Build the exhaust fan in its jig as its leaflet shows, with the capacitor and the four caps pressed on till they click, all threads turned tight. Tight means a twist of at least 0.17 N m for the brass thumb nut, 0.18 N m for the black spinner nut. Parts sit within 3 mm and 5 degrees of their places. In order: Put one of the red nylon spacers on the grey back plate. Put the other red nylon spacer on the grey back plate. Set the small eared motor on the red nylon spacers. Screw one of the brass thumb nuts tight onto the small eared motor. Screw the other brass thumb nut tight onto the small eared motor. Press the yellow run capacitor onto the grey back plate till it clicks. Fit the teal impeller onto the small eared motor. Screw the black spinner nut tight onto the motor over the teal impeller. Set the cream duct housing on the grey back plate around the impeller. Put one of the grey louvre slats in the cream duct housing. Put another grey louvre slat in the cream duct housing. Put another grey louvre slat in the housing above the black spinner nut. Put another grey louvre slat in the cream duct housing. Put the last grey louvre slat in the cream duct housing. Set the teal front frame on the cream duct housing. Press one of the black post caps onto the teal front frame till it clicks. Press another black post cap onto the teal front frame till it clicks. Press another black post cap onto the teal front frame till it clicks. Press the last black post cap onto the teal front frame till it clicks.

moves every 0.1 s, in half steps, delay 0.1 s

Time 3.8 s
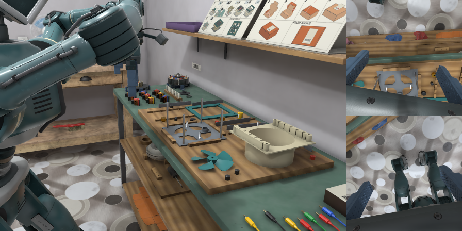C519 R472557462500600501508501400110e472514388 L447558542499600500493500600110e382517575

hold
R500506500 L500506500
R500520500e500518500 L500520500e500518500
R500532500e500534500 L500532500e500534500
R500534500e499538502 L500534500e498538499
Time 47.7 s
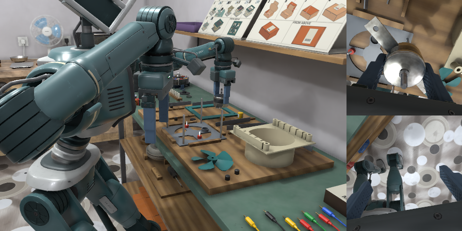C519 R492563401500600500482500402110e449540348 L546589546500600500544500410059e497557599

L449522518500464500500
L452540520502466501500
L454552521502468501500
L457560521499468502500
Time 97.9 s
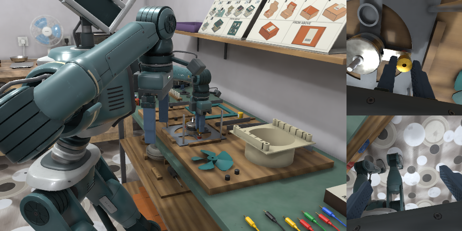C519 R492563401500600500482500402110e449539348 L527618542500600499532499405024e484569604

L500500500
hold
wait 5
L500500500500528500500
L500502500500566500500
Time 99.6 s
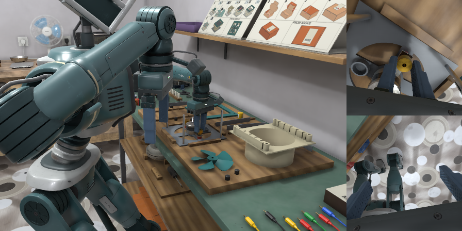C519 R492563401500600500482500402110e449539348 L527619542500600499419500441024e485569604

L500502500501596498500
L500502500500598500500
L500502500500598500500
L500502500501596498500
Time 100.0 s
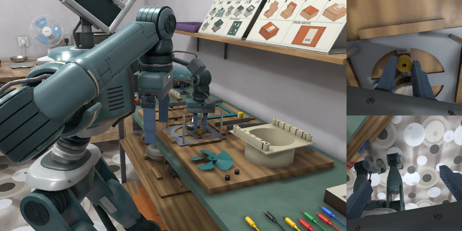C519 R492563401500600500482500402110e449539348 L527619542500600499400500508024e485569604

L500502500501596498500
L500502500500598500500
L500502500500598500500
L500502500500596500500
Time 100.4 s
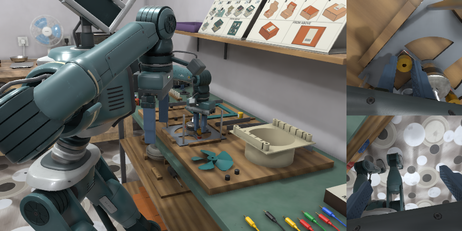C519 R492563401500600500482500402110e449539348 L527619542500600500429500571024e485568604

L500502500500596500500
L500502500500598500500
L500502500500598500500
L499502502500596500500
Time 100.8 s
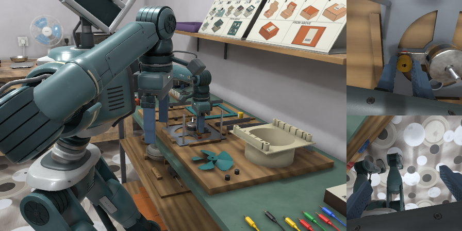C519 R492563401500600500482500402110e449539348 L527619542500600500492500600024e485568605

L499502502500596500500
L499502502501598498500
L499502502501576498500
L499502502500538500500
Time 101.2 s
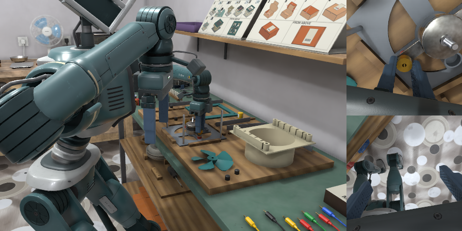C519 R492563401500600500482500402110e449539348 L527619542500600499558500581024e485568605

hold
hold
L500500500500500500500
hold
hold
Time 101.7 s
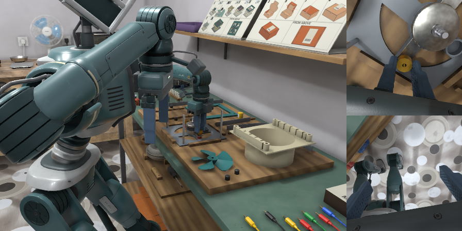C519 R492563401500600500482500402110e449539348 L527619542500600499571501570024e485568605

hold
L499502502500454500510
L499502502502408501509
L499502502502388501500
L501500498500386500500
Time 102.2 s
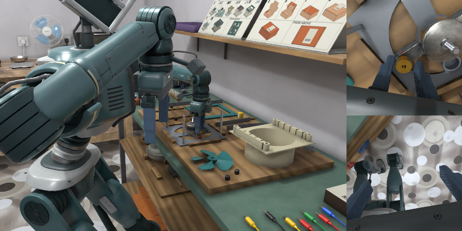C519 R492563401500600500482500402110e449539348 L527619542500600500536500593033e485568605

L500500500498386499500
L500500500498386499500
L500502500500386500500
L501500498499386502500
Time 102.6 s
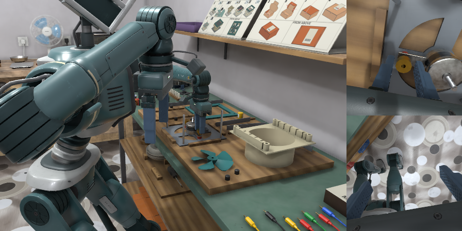C519 R492563401500600500482500402110e449539348 L527620542500600500456500590033e484569605

L500500500499386502500
L499500502500386500500
L500502500500386500500
L501500498500386500500
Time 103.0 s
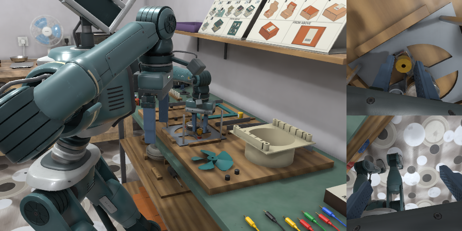C519 R492563401500600500482500402110e449539348 L527620542500600500404500528033e484570604

L500500500500386500500
L500500500500386500500
L500500500500386500500
L500500500498386499500e499494502
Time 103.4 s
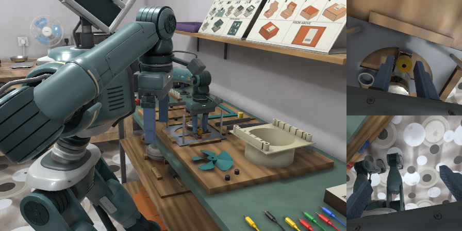C519 R492563401500600500482500402110e449539348 L527620542500600500414500449033e484571604

L500500500500386500500
L500500500500386500500
L500502500499386502500
L500500500500386500500
